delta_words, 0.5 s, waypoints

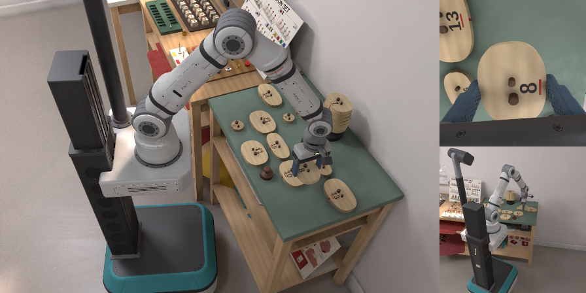R 304 1050 812, 0 100 -1, -94 0 -35, 77. Base. Camera 1156, 1 76 65, 100 -1 0

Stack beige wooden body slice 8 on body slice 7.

R right 86 up 79 away 154 tipaway 1 ccw 1 close 11 B500500500
